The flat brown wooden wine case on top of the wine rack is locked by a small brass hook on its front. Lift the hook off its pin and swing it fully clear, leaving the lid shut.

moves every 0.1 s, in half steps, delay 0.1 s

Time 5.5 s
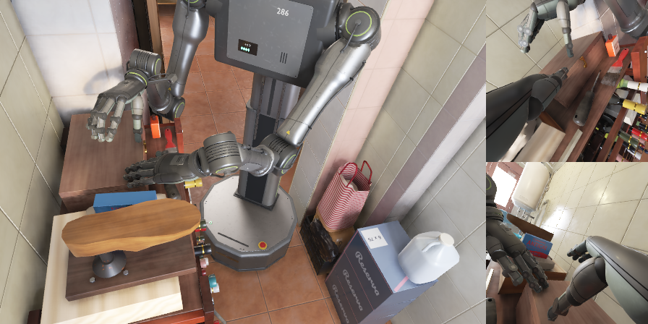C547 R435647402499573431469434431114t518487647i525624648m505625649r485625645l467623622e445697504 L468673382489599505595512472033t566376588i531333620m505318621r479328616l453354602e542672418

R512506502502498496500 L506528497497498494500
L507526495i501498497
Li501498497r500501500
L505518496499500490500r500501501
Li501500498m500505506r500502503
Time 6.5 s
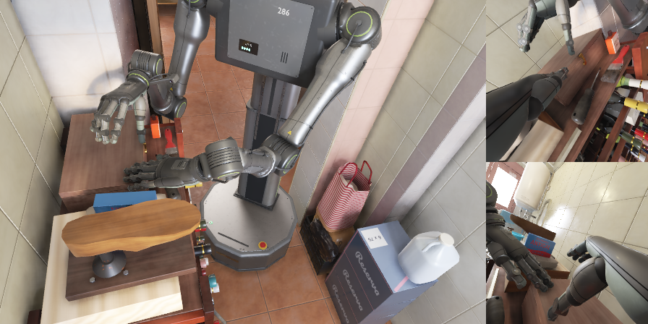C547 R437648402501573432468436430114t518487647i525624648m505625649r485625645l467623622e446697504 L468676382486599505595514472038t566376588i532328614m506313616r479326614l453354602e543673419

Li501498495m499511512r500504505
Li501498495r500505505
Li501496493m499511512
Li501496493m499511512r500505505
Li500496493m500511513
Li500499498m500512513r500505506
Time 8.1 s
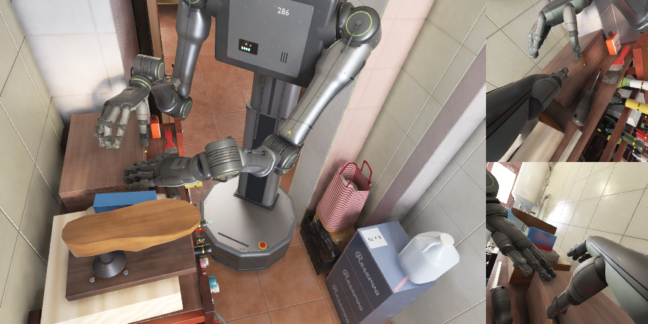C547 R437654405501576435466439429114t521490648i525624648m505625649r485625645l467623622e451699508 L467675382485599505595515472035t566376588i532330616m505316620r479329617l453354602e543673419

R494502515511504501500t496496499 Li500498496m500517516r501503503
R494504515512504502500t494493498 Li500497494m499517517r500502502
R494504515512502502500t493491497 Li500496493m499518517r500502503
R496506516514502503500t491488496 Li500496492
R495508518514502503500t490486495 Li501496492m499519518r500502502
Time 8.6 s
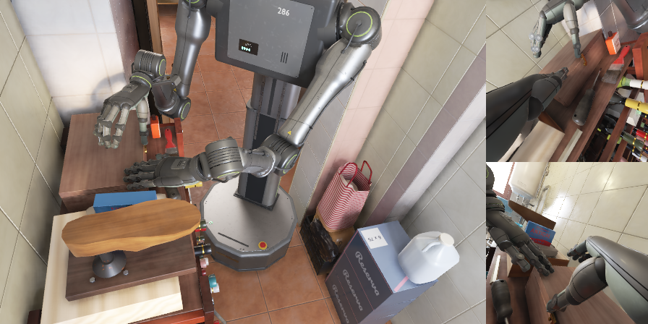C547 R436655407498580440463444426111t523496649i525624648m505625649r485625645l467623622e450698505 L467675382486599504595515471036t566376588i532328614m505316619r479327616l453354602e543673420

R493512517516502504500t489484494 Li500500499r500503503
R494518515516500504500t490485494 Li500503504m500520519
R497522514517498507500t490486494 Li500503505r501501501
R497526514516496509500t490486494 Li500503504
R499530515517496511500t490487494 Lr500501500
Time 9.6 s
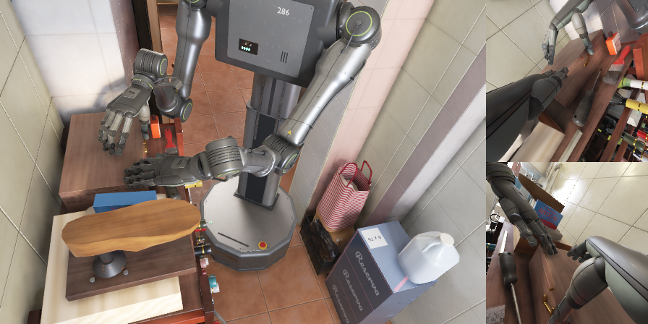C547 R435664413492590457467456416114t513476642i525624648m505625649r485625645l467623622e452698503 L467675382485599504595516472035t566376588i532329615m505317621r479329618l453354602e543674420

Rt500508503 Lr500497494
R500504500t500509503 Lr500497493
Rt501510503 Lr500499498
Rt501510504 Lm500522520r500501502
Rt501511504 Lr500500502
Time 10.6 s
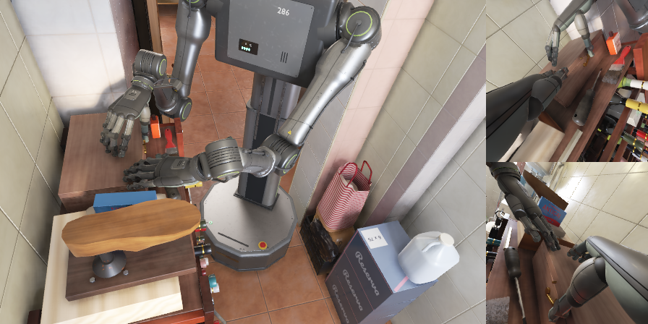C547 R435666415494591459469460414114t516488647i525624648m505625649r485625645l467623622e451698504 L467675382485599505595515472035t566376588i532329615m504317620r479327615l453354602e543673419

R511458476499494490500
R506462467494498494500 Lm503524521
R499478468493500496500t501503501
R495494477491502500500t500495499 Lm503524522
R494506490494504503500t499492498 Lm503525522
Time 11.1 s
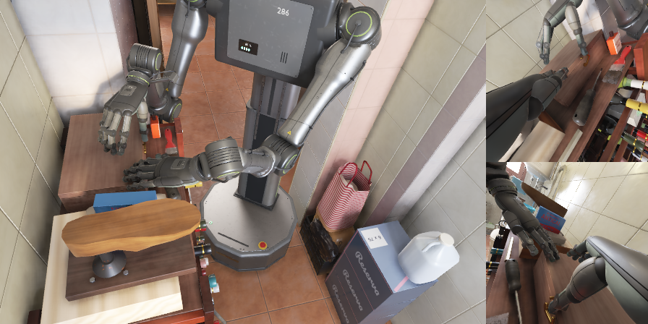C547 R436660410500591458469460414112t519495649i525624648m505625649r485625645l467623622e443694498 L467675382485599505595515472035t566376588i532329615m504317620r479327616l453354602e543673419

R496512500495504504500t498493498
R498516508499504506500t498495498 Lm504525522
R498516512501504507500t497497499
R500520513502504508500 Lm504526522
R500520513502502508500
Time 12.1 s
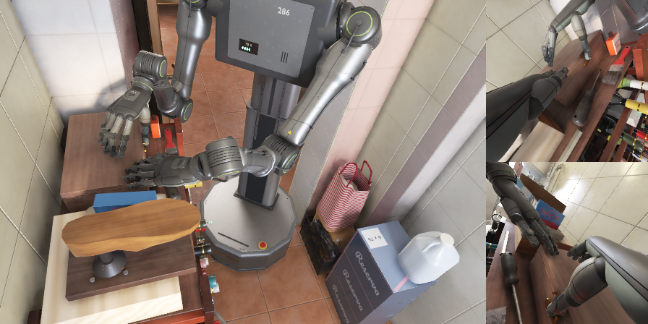C547 R435665412493590456468457416114t520491648i525624648m505625649r485625645l467623622e453698503 L467675382485599505595516472035t566376588i532329615m508317621r479327616l453354602e543673420

Rt491490496 Lm499526522
Rt492491496 Lm498526522
R499508502 Lm497526522
Rt495494497 Lm496526522
Rt496496497 Lm495526523
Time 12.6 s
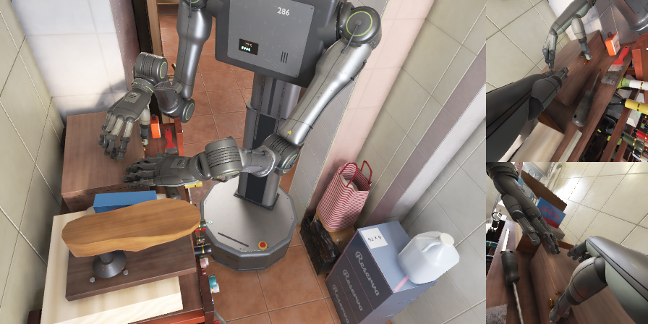C547 R435666411492590457468457416114t513485646i525624648m505625649r485625645l467623622e454699503 L467675382485599505594516471035t566376588i532329615m510317621r479327616l453354602e543673419

Rt498496498
Rt499497498 Lm494526523
Rt500497499 Lm493527523
Rt500498500 Lm492527523
R502504501t501499500 Lm492527523
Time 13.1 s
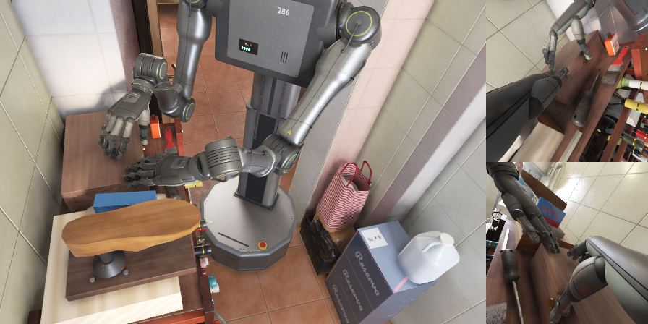C547 R435667412492590457468457416114t513484645i525624648m505625649r485625645l467623622e454699504 L467675382485599505594515470035t566376588i532329615m509317621r479327616l453354602e543673419

R500508500t503500500 Lm492527523
R500510500t503500500 Lm492527522
R498510499498498499500t503501500
Rt501503501 Lm492528522
R501504498t500504501 Lm492527522
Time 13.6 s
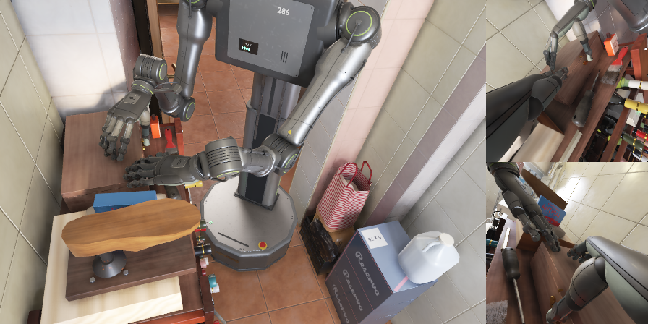C547 R435668412493590457468457416114t519483645i525624648m505625649r485625645l467623622e455699506 L467675382485599505594516469035t566376588i532329615m507318621r479327616l453354602e543673419

Rt499506502
Rt498506502
Rt498506502
Rt497506501
R503498499t497506501 Lm495526521
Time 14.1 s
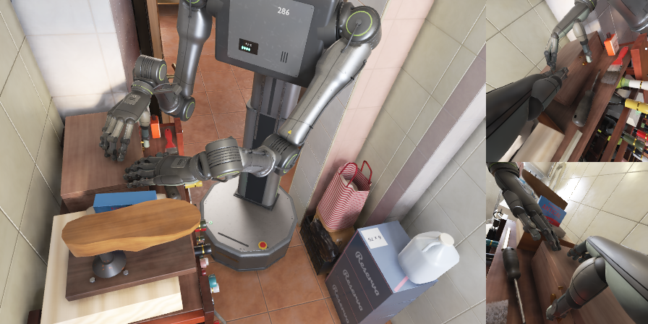C547 R435669412493590456468457416114t520488647i525624648m505625649r485625645l467623622e454699507 L467675382485599504594516470034t566376588i532329615m503318622r479327616l453354602e543673419

R511498501500498500500 Lm496525521
R514490503501496498500t496505501 Lm497525521
R513476505503494495500 Lm497525521
R504460505502494492500t498501500 Lm498525521
R495446504503494490500t501495499
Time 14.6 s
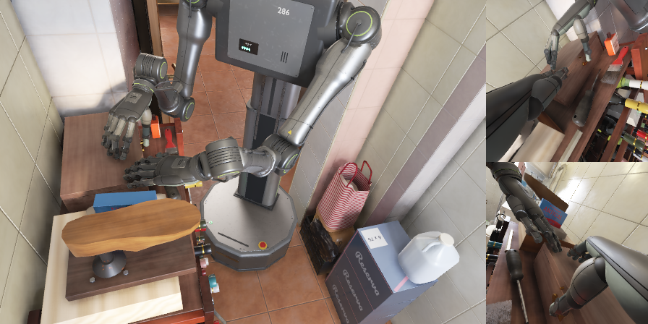C547 R436667413495590457469458415113t516494648i525624648m505625649r485625645l467623622e454699506 L467675382485599504594516470034t566376588i532329615m503318621r479327616l453354602e543673419

R489446503503494490500t502494499 Lm499525522
R492460502
hold
Rt500499500 Lm498525521
hold
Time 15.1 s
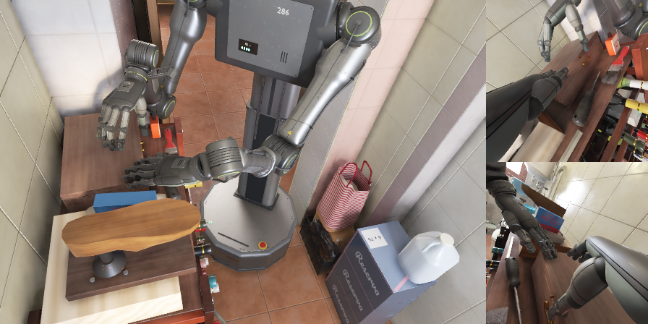C547 R435659413501591458470460413114t518487647i525624648m505625649r485625645l467623622e436693501 L467675382485599505594516470035t566376588i532329615m504318622r479327616l453354602e543674419

hold
Lm499524521
Lm499524520
hold
R504500497
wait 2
R503500499
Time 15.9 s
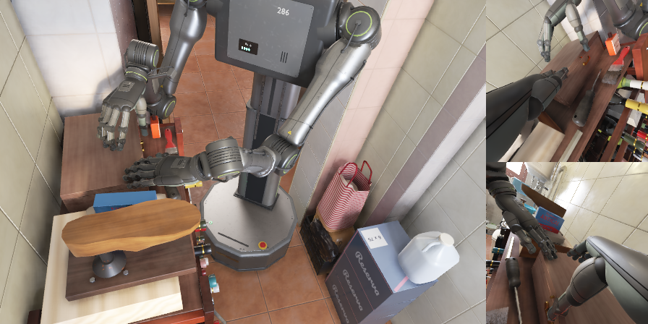C547 R435659413501591458470460413114t518487647i525624648m505625649r485625645l467623622e436693501 L467675382485599505594516471034t566376588i532329615m505318622r479327616l453354602e543674419

Lm499523520
hold
R501498498498500499500 L509518496
R502492492494500499500 L508508498498496483500
R501482482488500501500 L510494503500494484500
R499466472478502504500 L512472507499492488500
R495450463468504508500 L519454510500490491500
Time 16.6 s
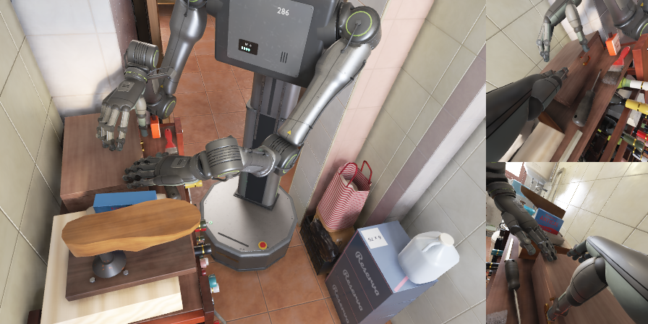C547 R435658412502590456470458414114t518487647i525624648m505625649r485625645l467623622e436693501 L467674382485599505595515472034t566376588i532329615m505319623r479327616l453354602e543673419

R489438462462508511500 L530444512498488495500m500519515
R481434467460510515500 L539442512499488497500m500511508
R474432477461512518500 L546446511499488502500m501499500
R469434486464514521500 L551452512500488504500m501485487
R471442491471512521500 L548464508m501481483
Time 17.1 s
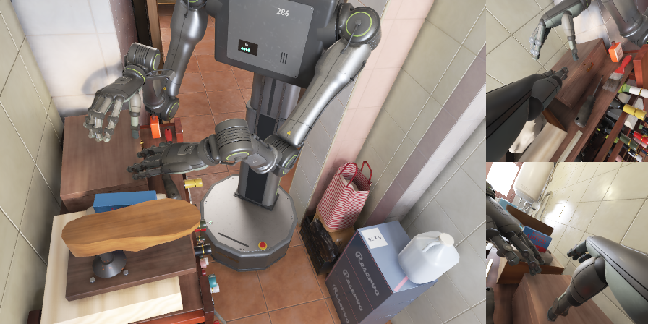C547 R431646404493576436470437428114t518487647i525624648m505625649r485625645l467623622e440694501 L472664384486599503597515479024t566376588i532329615m504339640r479327616l453354602e543673418

R477454497477510517500 L540476506503494504500m501485485
R487472500 L529486502
R493486501493504505500 L515494501502498501500m500497497
hold
R502498501
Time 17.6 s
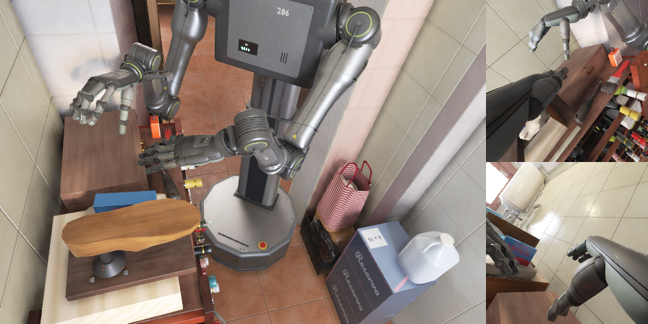C547 R426637402481565426473424440114t518487647i525624648m505625649r485625645l467623622e440694502 L479659385483598503597517483034t566376588i532329615m505318622r479327616l453354602e548674416

hold
hold
hold
R504498502
R504496505 L505498503
hold
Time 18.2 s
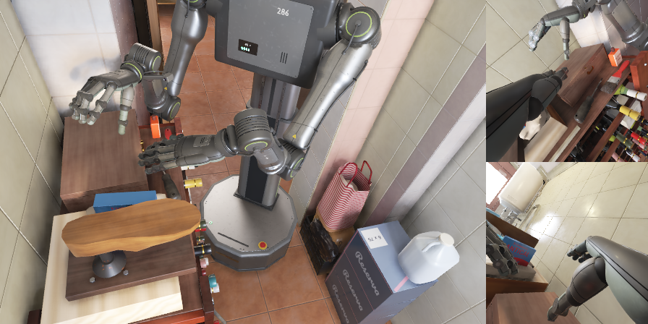C547 R426637402481564426473424441114t518487647i525624648m505625649r485625645l467623622e441695501 L479659385483599503597517483035t566376588i532329615m505318621r479327616l453354602e548674416

hold
R504498502
L504498500
hold
hold
hold
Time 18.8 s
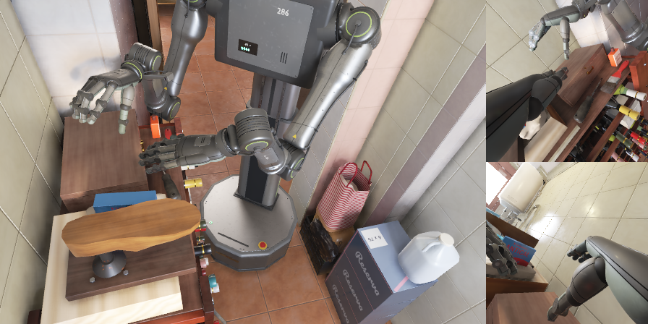C547 R426637402481564426473424441114t518487647i525624648m505625649r485625645l467623622e441695501 L480659385483599503597517483035t566376588i532329615m505318621r479327616l453354602e548674416

hold
hold
hold
hold
hold
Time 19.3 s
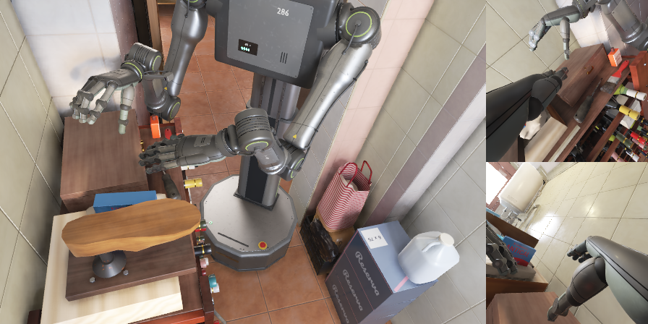C547 R426637402481564426473424441114t518487647i525624648m505625649r485625645l467623622e441695502 L480659385483599503597517483035t566376588i532329615m505318621r479327616l453354602e548674416

hold
hold
hold
hold
hold
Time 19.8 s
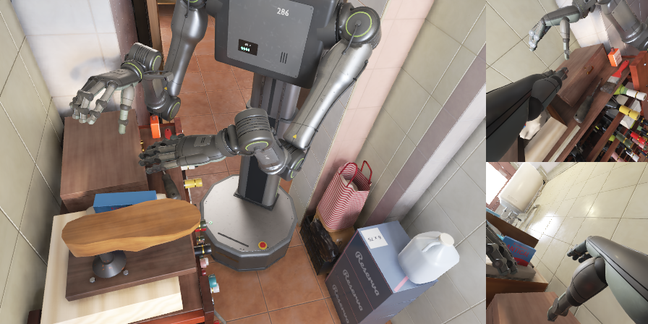C547 R426637402481564426473424441114t518487647i525624648m505625649r485625645l467623622e441695502 L480659385483599503597517483035t566376588i532329615m505318621r479327616l453354602e548674416

done
